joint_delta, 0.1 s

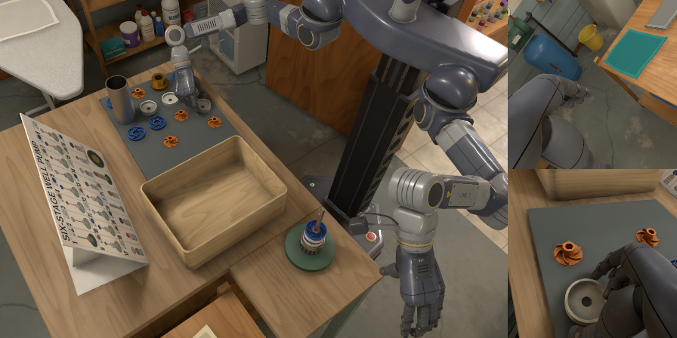R joints 92 71 -91 68 117 -86 -60, 356 -436 26, -28 32 -91, 75 66 0, 43, tips 15 7 125, 15 86 126, 7 43 74, -10 40 66, -21 39 59. L joints 52 101 -61 69 51 -109 64, 556 436 331, -1 0 -100, -50 -87 0, 96, tips 15 12 123, 21 -106 124, 4 -106 125, -13 -107 122, -28 -104 102. Torso joints 581. Base. Camera 965 438 1126, -42 -41 -81, -74 67 5

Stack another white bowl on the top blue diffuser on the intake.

R500499500499499501499493t500507500i500493500m500501499l500500500
